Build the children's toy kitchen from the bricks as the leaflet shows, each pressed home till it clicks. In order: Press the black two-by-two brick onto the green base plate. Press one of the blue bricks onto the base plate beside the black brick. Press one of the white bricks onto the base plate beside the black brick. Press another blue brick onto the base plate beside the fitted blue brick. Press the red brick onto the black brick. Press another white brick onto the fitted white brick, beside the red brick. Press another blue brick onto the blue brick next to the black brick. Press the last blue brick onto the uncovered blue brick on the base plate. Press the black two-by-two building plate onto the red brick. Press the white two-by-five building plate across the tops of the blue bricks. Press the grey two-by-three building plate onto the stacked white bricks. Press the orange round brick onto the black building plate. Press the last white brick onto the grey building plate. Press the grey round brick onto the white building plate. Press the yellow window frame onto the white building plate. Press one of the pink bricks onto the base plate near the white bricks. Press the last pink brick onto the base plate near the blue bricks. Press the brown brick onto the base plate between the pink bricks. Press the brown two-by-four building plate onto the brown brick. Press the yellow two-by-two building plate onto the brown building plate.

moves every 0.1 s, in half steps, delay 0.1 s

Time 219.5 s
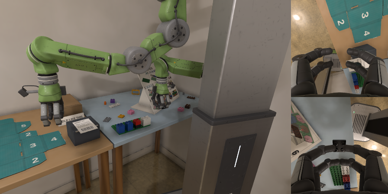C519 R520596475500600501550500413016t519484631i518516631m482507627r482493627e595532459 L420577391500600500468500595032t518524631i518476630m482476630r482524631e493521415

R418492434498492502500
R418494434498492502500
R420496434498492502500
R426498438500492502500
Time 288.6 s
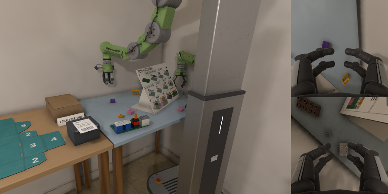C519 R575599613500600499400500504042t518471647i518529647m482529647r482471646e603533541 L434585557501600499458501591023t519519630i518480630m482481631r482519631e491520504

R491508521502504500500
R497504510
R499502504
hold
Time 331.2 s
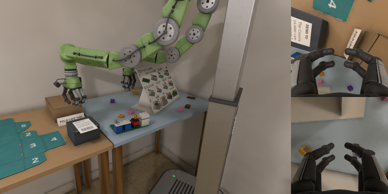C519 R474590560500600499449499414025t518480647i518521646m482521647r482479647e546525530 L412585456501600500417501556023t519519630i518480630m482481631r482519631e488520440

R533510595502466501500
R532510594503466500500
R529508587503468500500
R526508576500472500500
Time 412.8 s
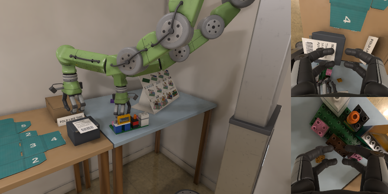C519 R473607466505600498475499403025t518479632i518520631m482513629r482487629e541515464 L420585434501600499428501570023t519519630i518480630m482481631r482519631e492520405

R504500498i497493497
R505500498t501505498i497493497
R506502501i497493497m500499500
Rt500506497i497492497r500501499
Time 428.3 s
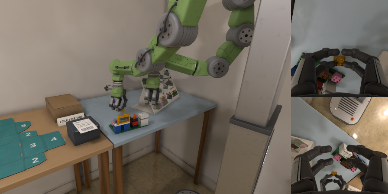C519 R512584464500600500475500403032t518476630i518524631m482524631r482476631e588532461 L464605487500600500539500592003t519511628i518493626m482484631r482516631e507522426

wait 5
L503496495500502500500
L505494491500506500500
L510490487500512500500
L513488482500518500500
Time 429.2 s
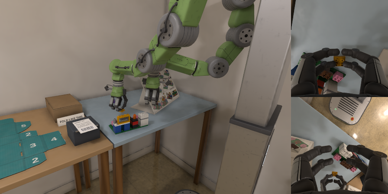C519 R512584464500600500475500403032t518476630i518524631m482524631r482476631e588532461 L464604485500600500543500590003t519511628i518493626m482484631r482516631e508523424

L517482475500524500500
L518478469500528500500
L521476463500530500500
L522478464500532500500
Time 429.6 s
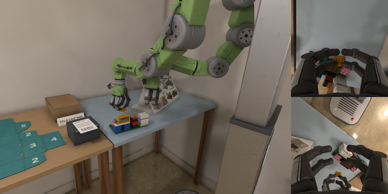C519 R512584464500600500475500403032t518476630i518524631m482524631r482476631e588532461 L468600479500600501560499580003t519511628i518493626m482484631r482516631e513526417

L523484463498534499500
L522490464498534499500
L519498467498532499500
L517504470500528500500
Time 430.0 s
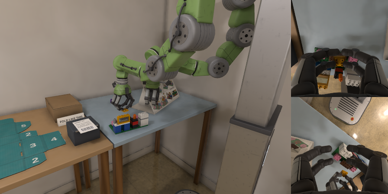C519 R512584464500600500475500403032t518476630i518524631m482524631r482476631e588532461 L473598472500600500578500562003t519511628i518493626m482484631r482516631e518527410

L515516478500520500500
L511528485500512500500
L507528492500506500500
L503520495
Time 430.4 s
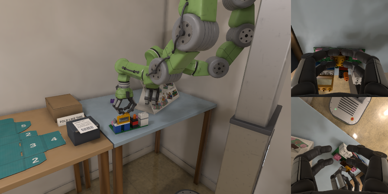C519 R512584464500600500475500403032t518476630i518524631m482524631r482476631e588532461 L475602468500600500584500553003t519511628i518493626m482484631r482516631e520529407

L501510498500502500500
hold
L503500499
L503500499
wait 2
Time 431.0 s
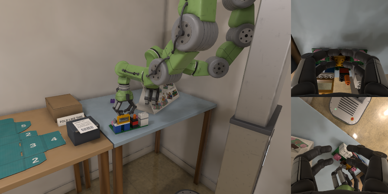C519 R512584464500600500475500403032t518476630i518524631m482524631r482476631e588532461 L475604468500600500585500552003t519511628i518493626m482484631r482516631e520529407

hold
hold
hold
hold
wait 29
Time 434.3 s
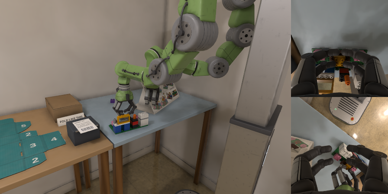C519 R512584464500600500475500403032t518476630i518524631m482524631r482476631e588532461 L475604468500600500585500553003t519511628i518493626m482484631r482516631e520529407

hold
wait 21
L502500501502500501500
L501502503505500503500
L502502501
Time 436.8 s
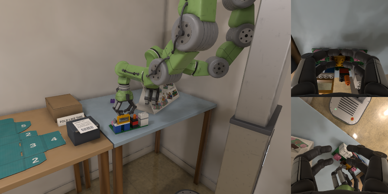C519 R512584464500600500475500403032t518476630i518524631m482524631r482476631e588532461 L475604469500600501585499553003t519511628i518493626m482484631r482516631e520530406

hold
L502502501
L502504501
L500504500
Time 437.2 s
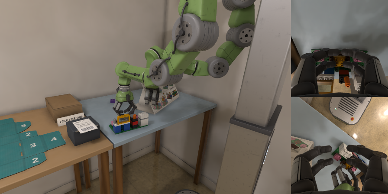C519 R512584464500600500475500403032t518476630i518524631m482524631r482476631e588532461 L475605469499600502585499553003t519511628i518493626m482484631r482516631e521530406

L500502500
hold
L501500498
L502500497
L504502498
hold
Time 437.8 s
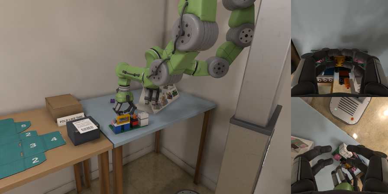C519 R512584464500600500475500403032t518476630i518524631m482524631r482476631e588532461 L475606469499600503585500553003t519511628i518493626m482484631r482516631e521530406

L504502500i500500501
L503508499
L501514498
L501518498
L502520497
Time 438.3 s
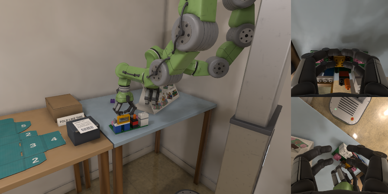C519 R512584464500600500475500403032t518476630i518524631m482524631r482476631e588532461 L475607469499600503585499552003t519511628i518492627m482484630r482517630e520530407

Lm500510497
L501514498r500490497
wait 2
L501506498t500501501i500499500m500509498r500491498
L501500498t500504501i500495501m500504499r500496499
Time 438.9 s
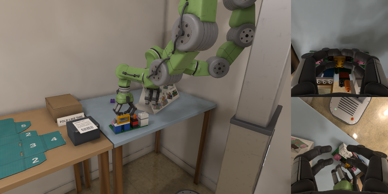C519 R512584464500600500475500403032t518476630i518524631m482524631r482476631e588532461 L475607469499600502585499552003t519511628i518492627m482483629r482517629e520530407

L501500498t500507503i500490503m500499501r500501501
Lt500507503i500489503m500497501r500503501
Lt500505502m500496501
Lm500496501r500504501
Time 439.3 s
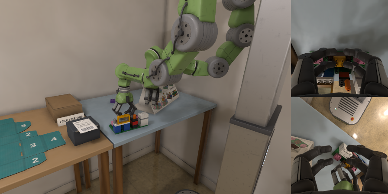C519 R512584464500600500475500403032t518476630i518524631m482524631r482476631e588532461 L474607469499600502585499552019t519518631i518483630m482483630r482517630e520530407

Lm500496501
hold
R503500499t500498500i500503500m500503500r500497500 L503500499
R507500495t500492501i500508501m500509501r500491501 L503492499r500502501
R515500490t500489506i500513508m500514508r500486508 L501482498t500502500i500497500m500495501r500505501
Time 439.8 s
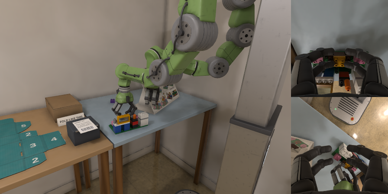C519 R513584464500600500475500403037t518473630i518527631m482526631r482473631e589532461 L475606469499600502585499552023t519520631i518481630m482479631r482520631e520530406

R529498482t500487512i500511511m500514512r500486512 L493462496t500508500i500492500m500492500r500508500
R541498473t500490511i500510510m500510510r500490510 L483444493t500513502i500487502m500488502r500512502
R550500464i500505505 L473426487t500514507i500483510m500485509r500515509
R557500461t500496502 L467414486t500513511i500488510m500489510r500512510
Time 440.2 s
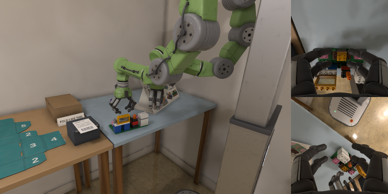C519 R520584459500600500475500403065t518459643i518540642m482541642r482459642e597533461 L471595467499600503585499552047t519532634i518469634m482468634r482532634e520528405

R552500465t500499500 L467408486500502500500i500490509m500491509r500509509
R542500471t500501499 L477414487t500503504i500496504r500504504
R531500478t500501499 L515454490497500501500t500501501
R521500487500500500500 L549490486497498501500t500503501
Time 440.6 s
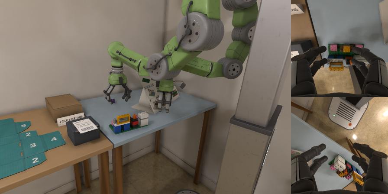C519 R530584452500600500475500403065t518459643i518541643m482541643r482459643e605533462 L468579465499600503585500552064t519539642i518459642m482459643r482541642e519524405

R511500493 L544480458498498499500t500501500
L523452428498496499500t500499500
R502500497 L517458409498492499500t500499500
L525480399497492498500t500501500
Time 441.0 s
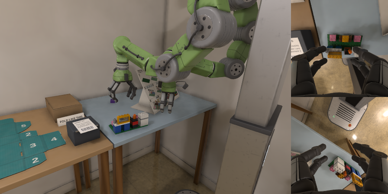C519 R531584452500600500475500403066t518459642i518541643m482541643r482459643e606533462 L474573454498600503584500554065t519540642i518459642m482459643r482541642e525524398

L540504401t500501500
L553520411
L560532423497504498500
L557538436497508498500
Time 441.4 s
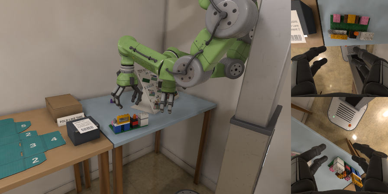C519 R531584451500600500475500403066t518459642i518541643m482541643r482459643e606533462 L485576432500600501583500555066t519541643i518459642m482459643r482541642e542523381

L549536450
L540532463
L530524476498502499500
L520516486
